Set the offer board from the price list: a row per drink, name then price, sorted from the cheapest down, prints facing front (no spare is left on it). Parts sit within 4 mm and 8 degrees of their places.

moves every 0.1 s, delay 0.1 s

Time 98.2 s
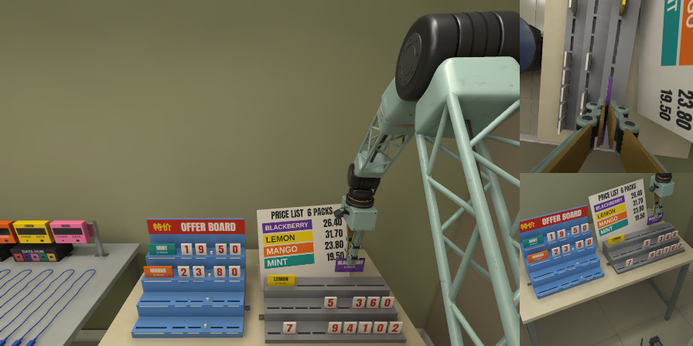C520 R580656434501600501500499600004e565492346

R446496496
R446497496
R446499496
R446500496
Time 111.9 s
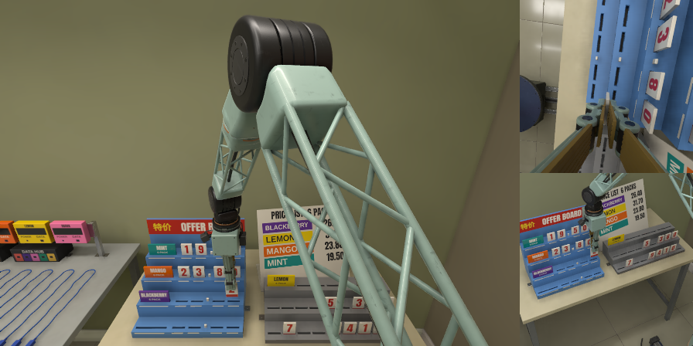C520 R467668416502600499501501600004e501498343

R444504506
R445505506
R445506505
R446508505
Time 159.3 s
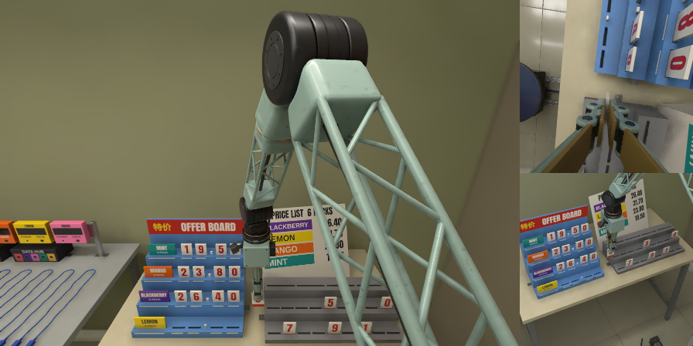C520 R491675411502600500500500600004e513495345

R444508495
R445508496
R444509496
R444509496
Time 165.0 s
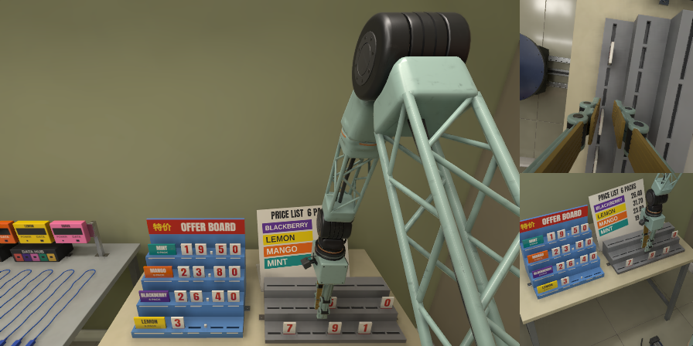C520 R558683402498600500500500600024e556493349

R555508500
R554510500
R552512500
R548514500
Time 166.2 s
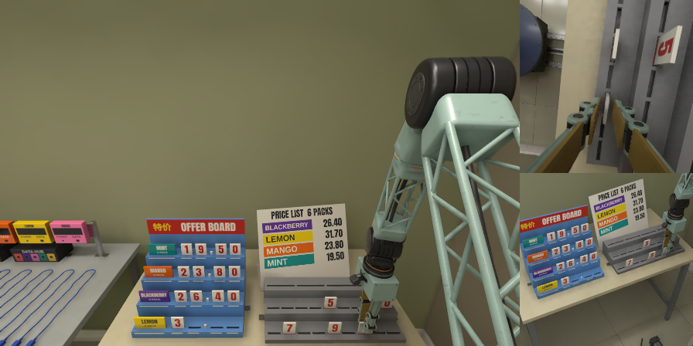C520 R593699401500600500500500600024e581506357

hold
R500500500500500500476
hold
hold
hold
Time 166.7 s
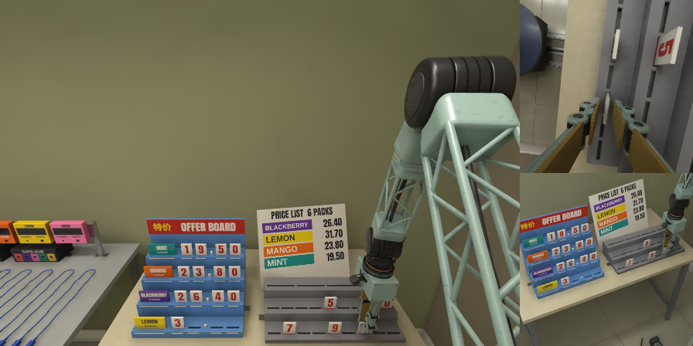C520 R593699401500600500500500600014e581506357

hold
hold
hold
hold
R500492500
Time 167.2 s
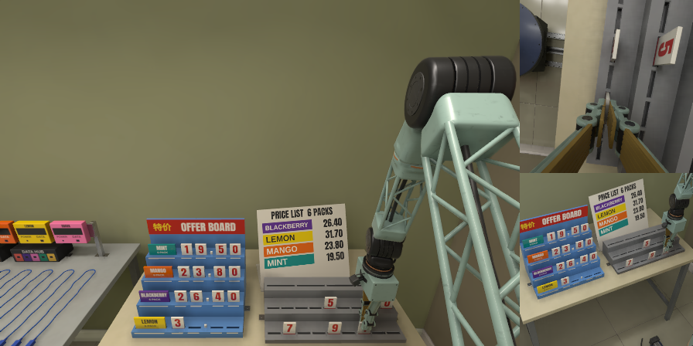C520 R593699401500600500500500600004e581506357

R499483500
R495471500
R488464501
R474464500
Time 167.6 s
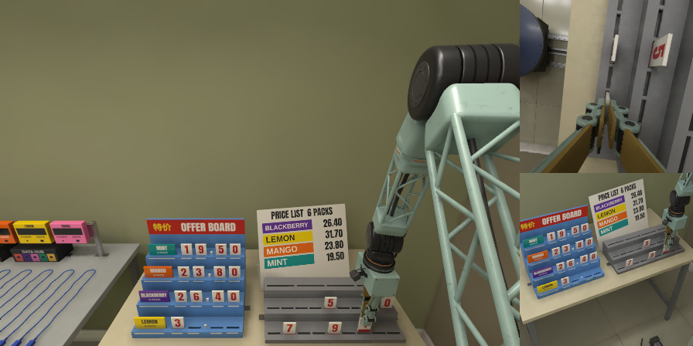C520 R591690401500600501500499600004e577497350

R461471501
R452480501
R448486501499500501500
R446493501
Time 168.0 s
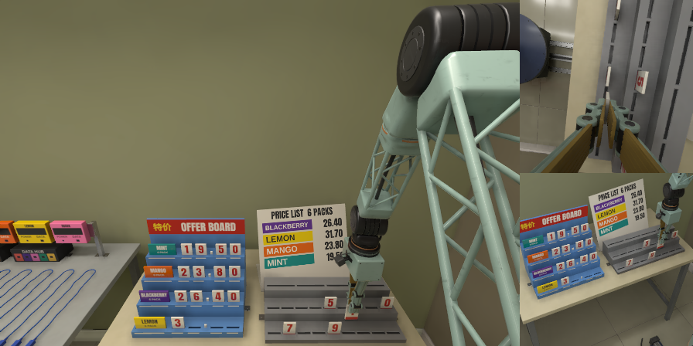C520 R574678402501600501500499600004e563490344

R444497500
R444501501
R444502501
R445503501
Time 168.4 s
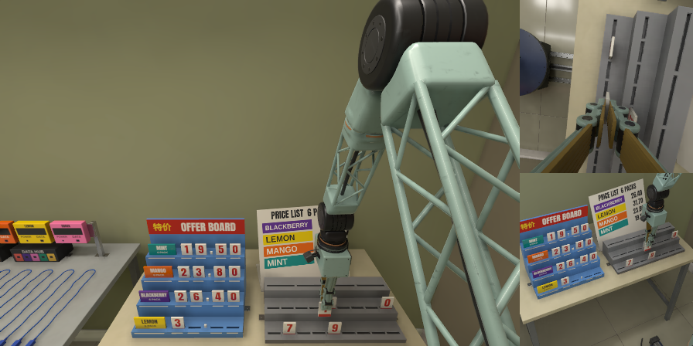C520 R549677403502600500501500600004e547489344

R445504501
R445504501
R444504501
R445504501
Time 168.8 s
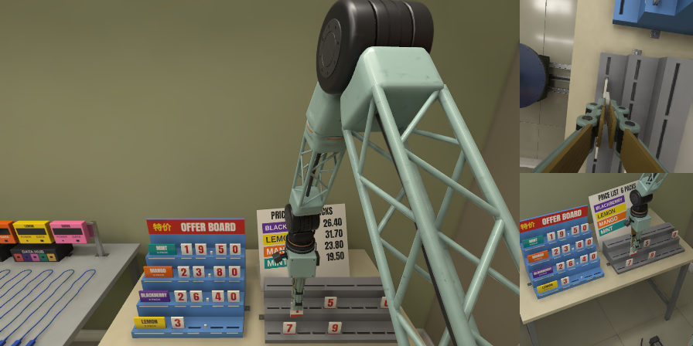C520 R525678403502600500501500600004e531491345

R445504502
R445504501
R444504501
R444504501
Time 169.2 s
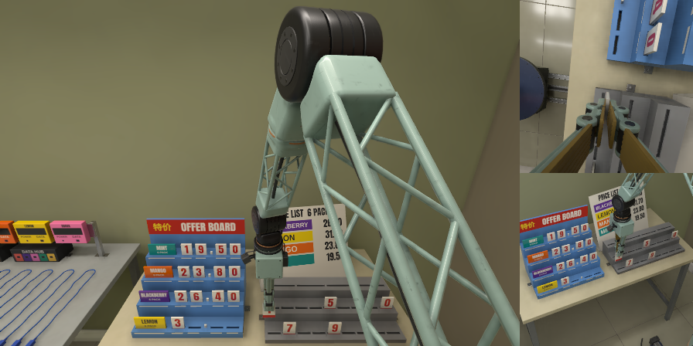C520 R500679404501600500501500600004e515494345

R444504501
R445503501
R444504501
R444504501
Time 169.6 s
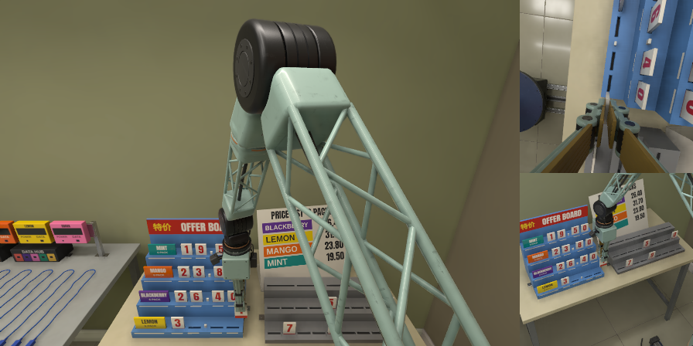C520 R476680404502600500501500600004e500499344

R444504502
R445506501
R447509501
R455515501
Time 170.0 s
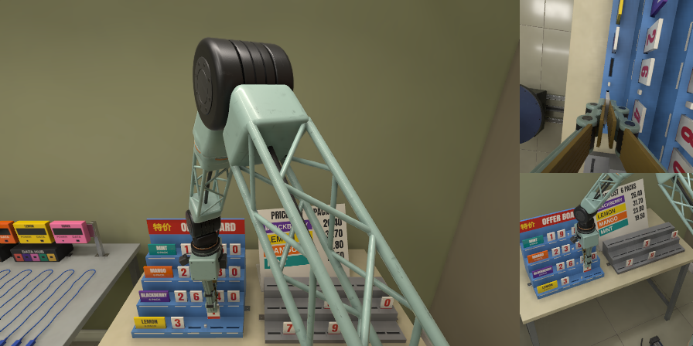C520 R452682405502600499501501600004e486505343

R466521501
R481521501
R493517501
R500510501
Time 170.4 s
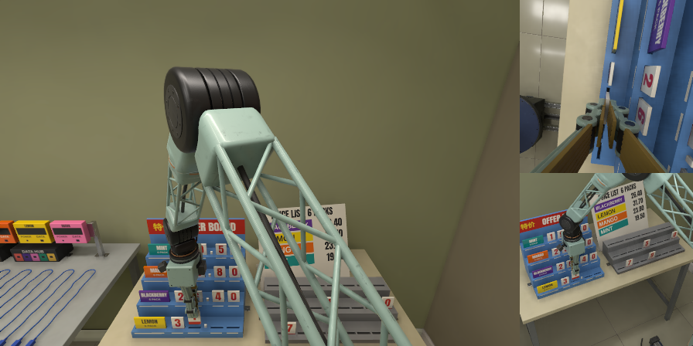C520 R439690405501600500501500600004e479513345

hold
hold
hold
R499503500
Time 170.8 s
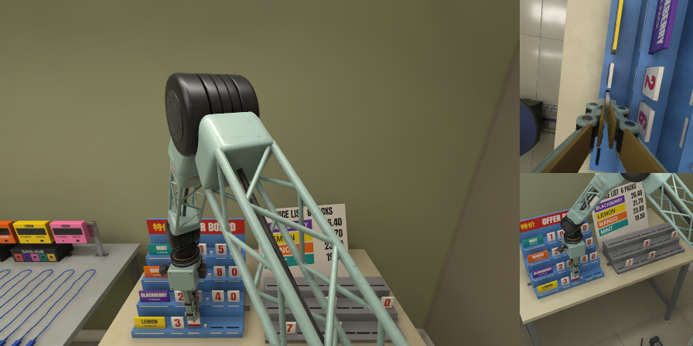C520 R439691405500600500501500600004e479513346

R499505499
R499509500
R500511500
R500510500
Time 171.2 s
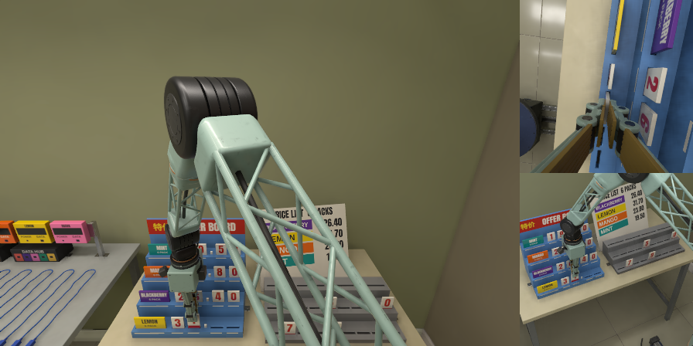C520 R439694405500600500501500600004e478515347

R500507500
hold
hold
hold
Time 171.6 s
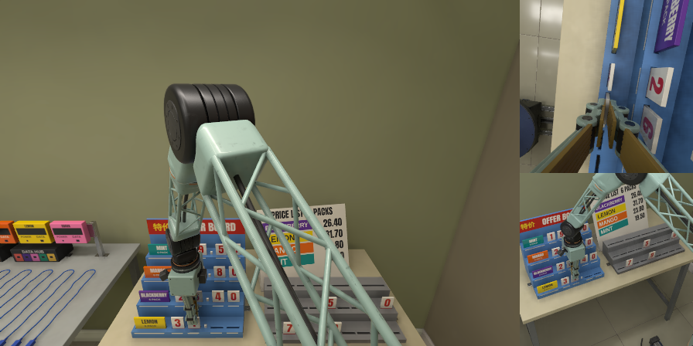C520 R439697405500600500501500600004e478516348

hold
R500500500500500500512
hold
hold
hold
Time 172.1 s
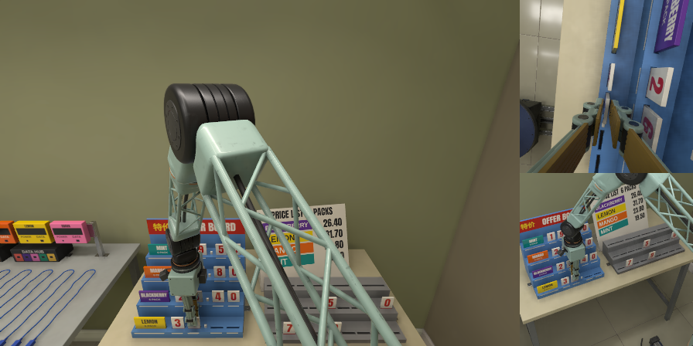C520 R439697405500600500501500600018e478516348

R500499500
R500491500
R501482500
R507473499
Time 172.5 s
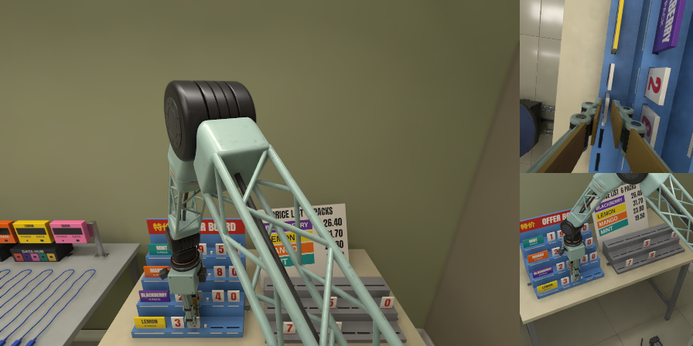C520 R439693405500600500501500600018e479514346

R516469500
R531472499
R544480499
R552489499
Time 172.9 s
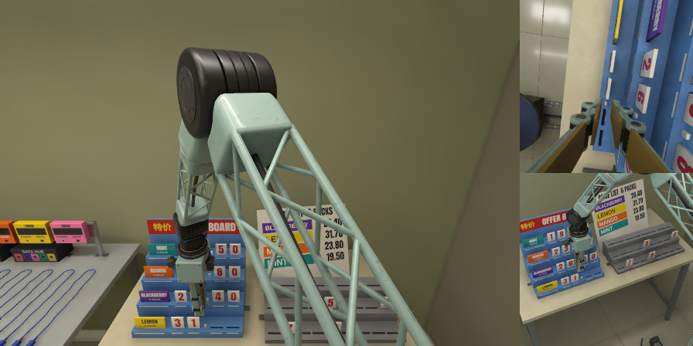C520 R452681405499600501501499600018e489503342

R554495498
R555499498
R555501498499500498506
R554502499
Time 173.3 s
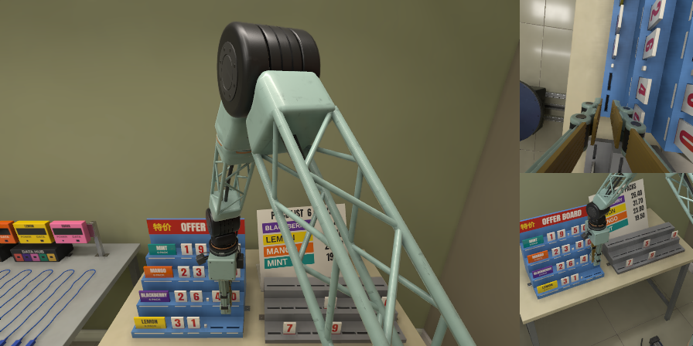C520 R476680404499600500501500600018e504497343

R554502499
R555504498
R554506498
R553509498
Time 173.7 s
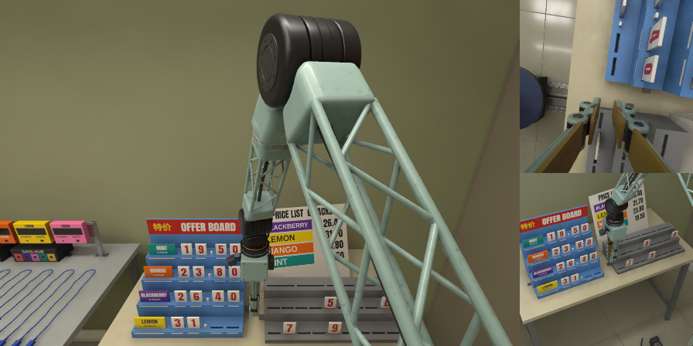C520 R500682403499600500500500600024e518495346

R552511498
R549517499
R543523499
R529527499
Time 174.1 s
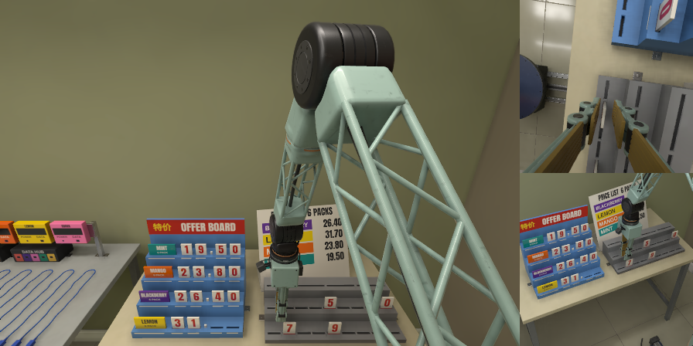C520 R521689402499600500501500600024e531498352

R515528499
R505524500
R501518500
R499508500
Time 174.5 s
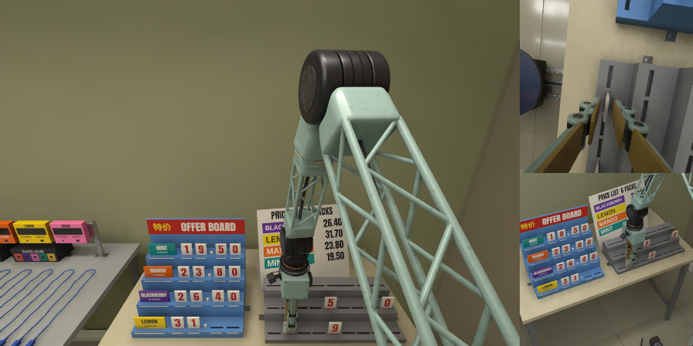C520 R525699402500600499501501600024e532505359

hold
hold
R500500500500500500476
hold
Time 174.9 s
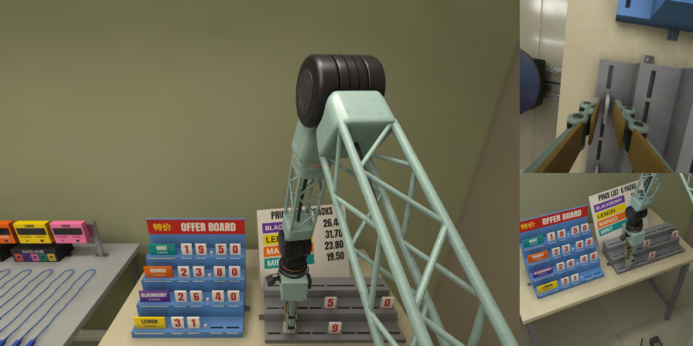C520 R525699402500600500501500600024e532505359

hold
hold
hold
hold
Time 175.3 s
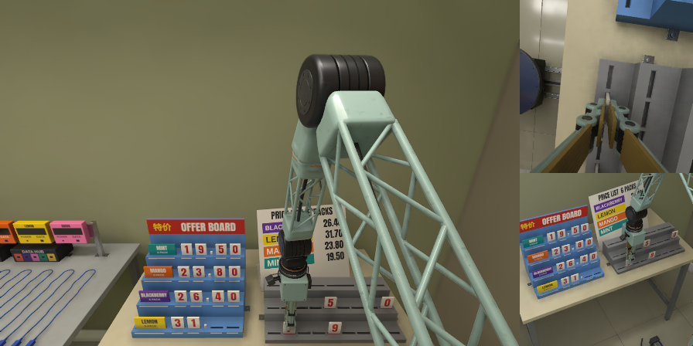C520 R525699402500600500501500600005e532505359

hold
hold
R500493500
R500485500
R495478500
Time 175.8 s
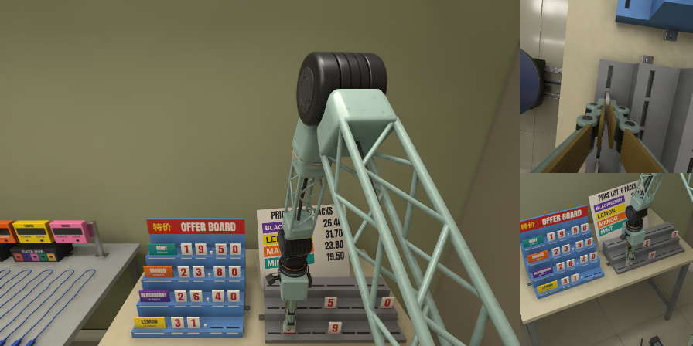C520 R525696402500600500501500600004e532503357

R487475501
R473476501
R461482502500500500500
R452489502
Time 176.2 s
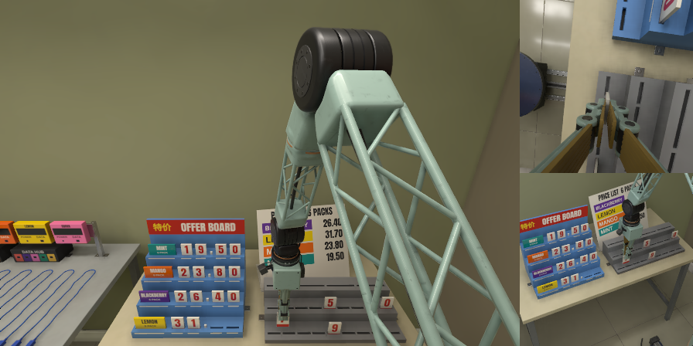C520 R514686402500600500501500600004e526497350

R450494502
R449497503
R448500503
R449501502
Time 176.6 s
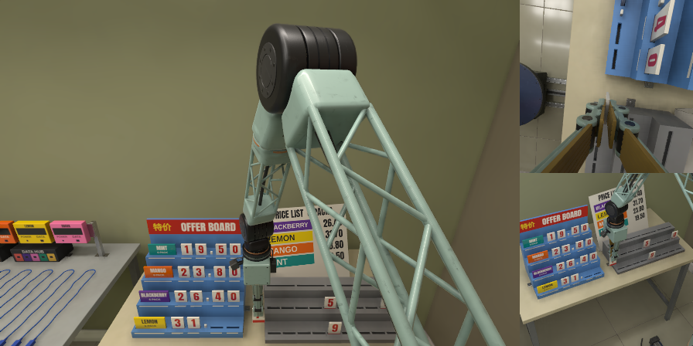C520 R492684404502600500501500600004e511498347

R449502502
R449503502
R451506502
R458509502
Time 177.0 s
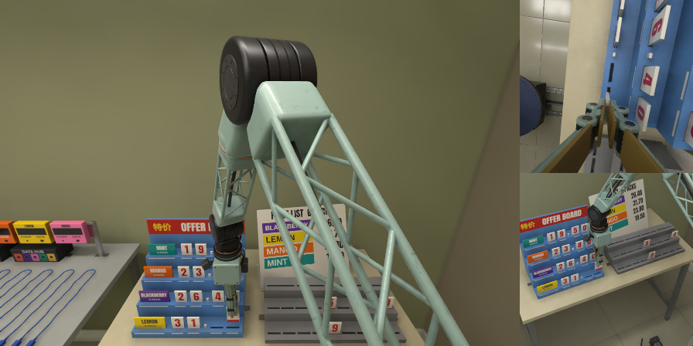C520 R469686405502600500501500600004e497503346

R467511502
R481513502
R492512501
R499507500
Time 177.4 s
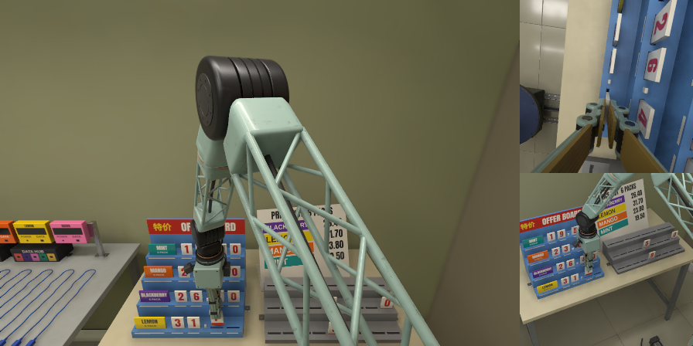C520 R460691405501600500501500600004e490508348

hold
R501500500
hold
R500501500
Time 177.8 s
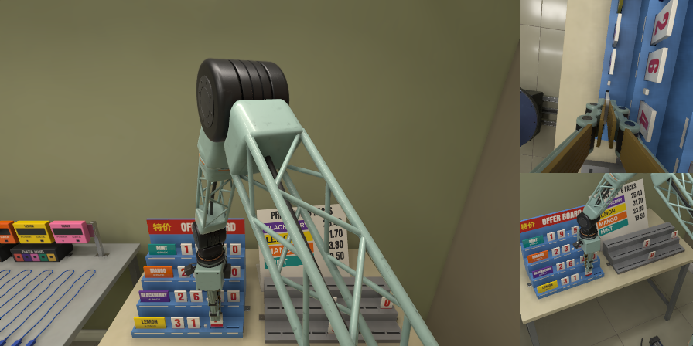C520 R460691405500600500501500600004e491508348

R500503500
R499506501
R499509501
R500511500
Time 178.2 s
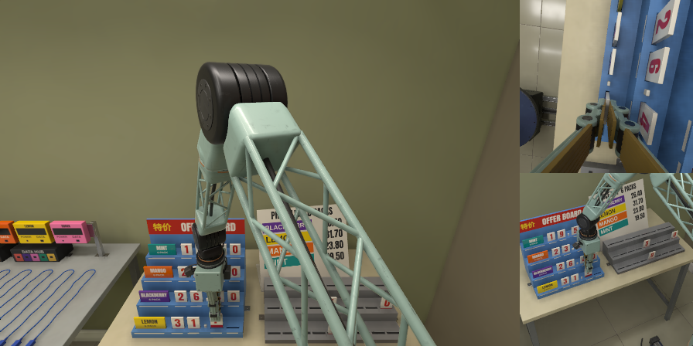C520 R460694405500600500501500600004e490510350

R500509500
R500506500
R500503500
hold
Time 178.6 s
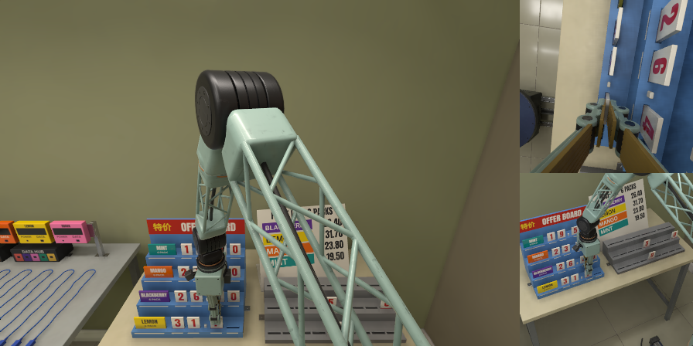C520 R460697405500600500501500600004e489512351

hold
R500500500500500500512
hold
hold
hold
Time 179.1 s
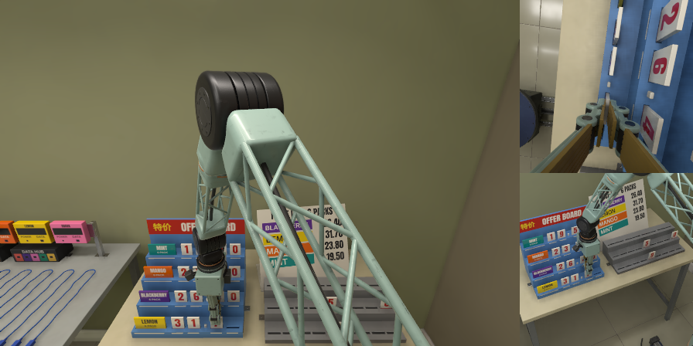C520 R459697405500600500501500600016e489512351

R500499500
R500492500
R501482500
R504468500
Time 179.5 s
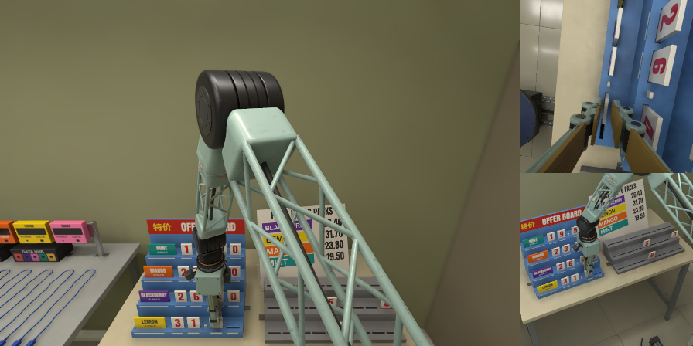C520 R460695405500600500501500600018e490509349

R509459501
R520459501
R531467503
R542479504
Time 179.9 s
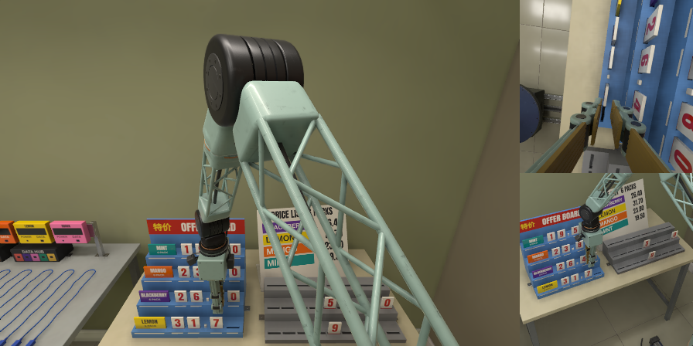C520 R466678406500600501501499600018e500497342

R549489505
R552497505
R553499506
R554500505
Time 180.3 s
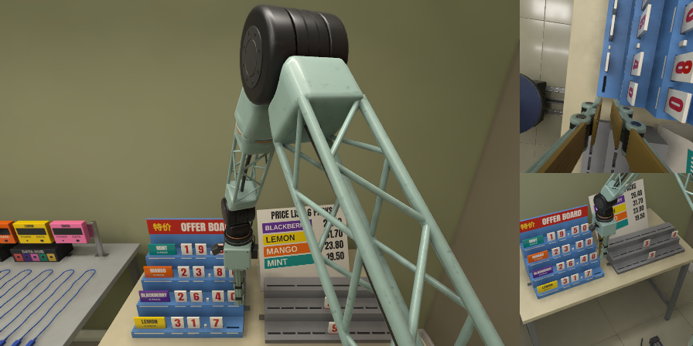C520 R487673408499600500501500600018e514493342

R553501505
R553500504
R553500505
R553500505
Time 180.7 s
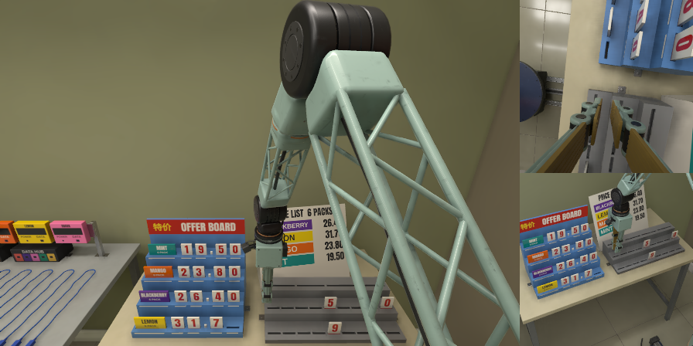C520 R511673410498600500501500600018e528491344

R553500505
R552500505
R553500505500500498506
R553501505
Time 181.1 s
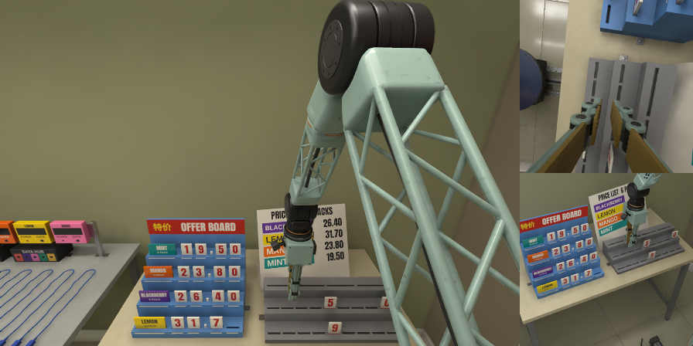C520 R534673412498600500501500600018e543491346

R553500505
R553500505
R553500504
R553501505
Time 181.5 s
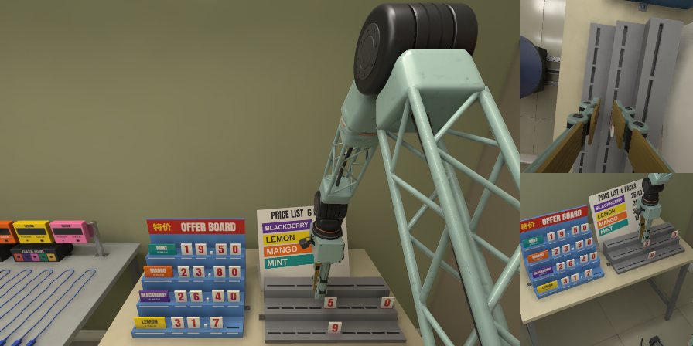C520 R558673413498600500500500600024e557491346

R553501505
R553501506
R553502505
R553504505
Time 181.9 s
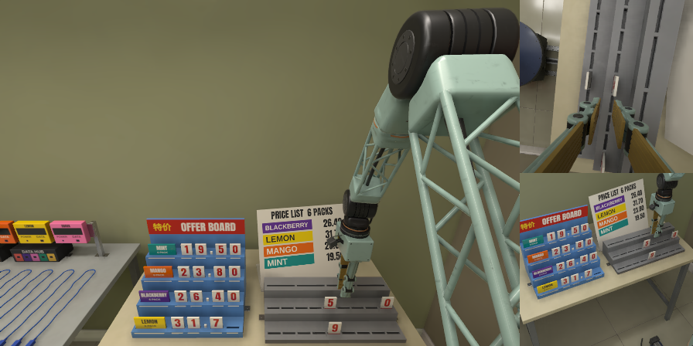C520 R581673415498600500500500600024e572493347

R553505505
R552507505
R551509505
R548514505
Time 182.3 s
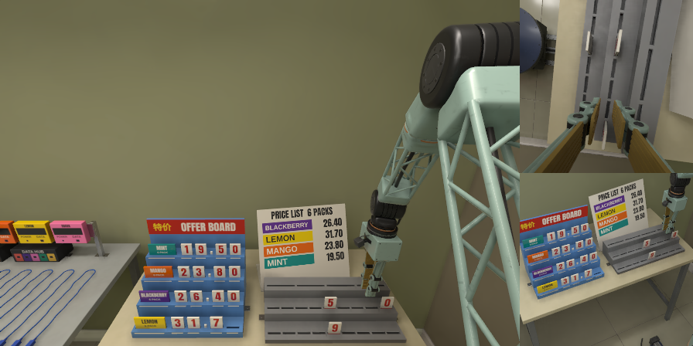C520 R604675417498600500500500600024e586498349

R541518504
R527522503
R514525502
R505522502
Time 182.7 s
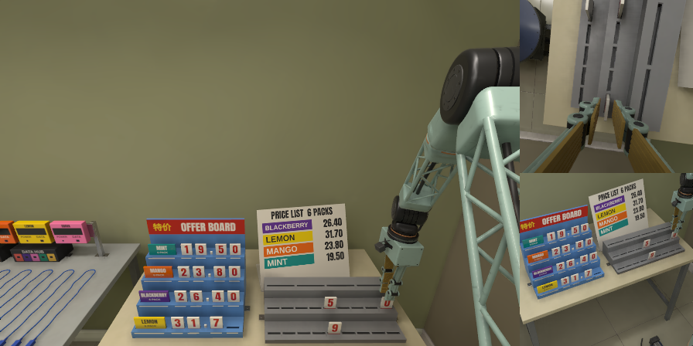C520 R619684418498600499500501600024e595506353

R501516501
R500508500
hold
hold
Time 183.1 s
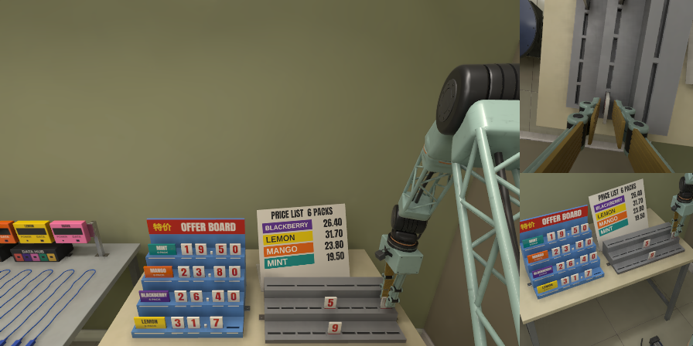C520 R620690419500600500501500600024e596509355

hold
R499500500500500500476
hold
R500500500
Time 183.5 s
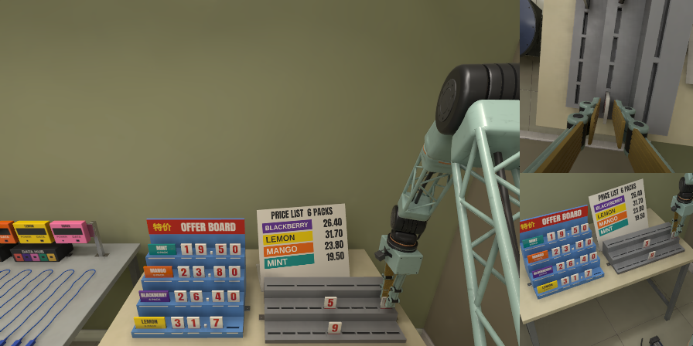C520 R620689419500600500500500600024e595508355

hold
hold
hold
hold
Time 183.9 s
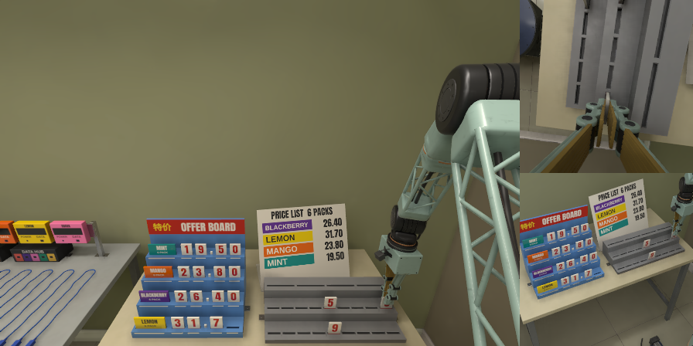C520 R620690419500600500500500600005e595509355

hold
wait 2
R500493500
R499484500
R495474499
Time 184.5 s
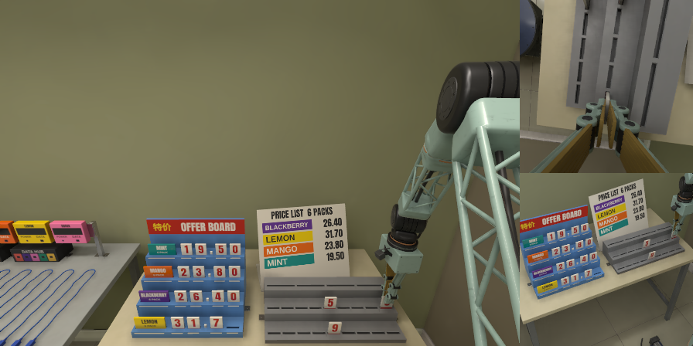C520 R620686419500600500501500600004e595506353

R488470499
R474470497
R461476496
R453483496
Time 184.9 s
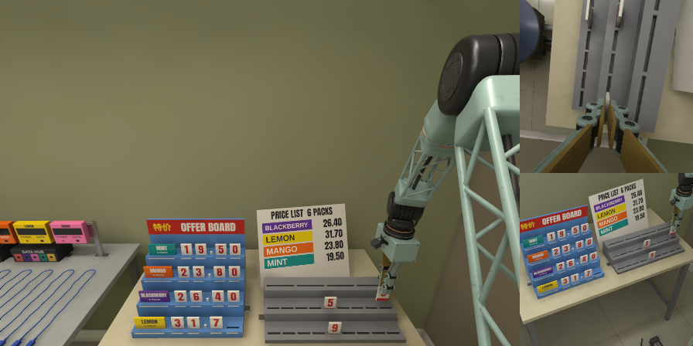C520 R609674418501600501501499600004e586497347

R450489495
R449494495
R448497494
R448499495
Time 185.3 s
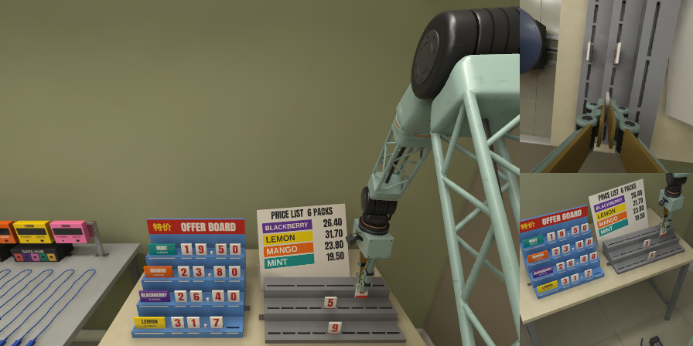C520 R587670415501600500501500600004e571492345

R447500495
R447502495
R448504495
R448505495
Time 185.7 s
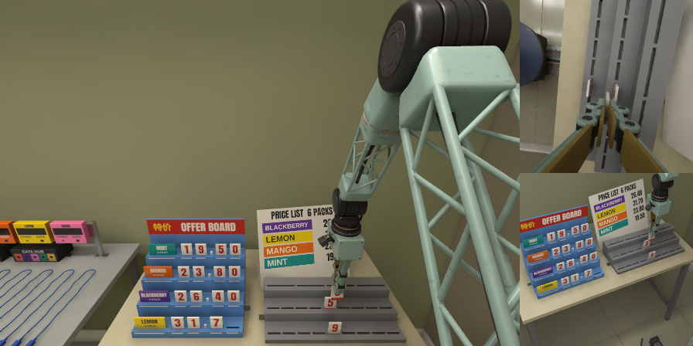C520 R563671413502600500501500600004e557490345

R448505495
R447506495
R448506495
R448507495
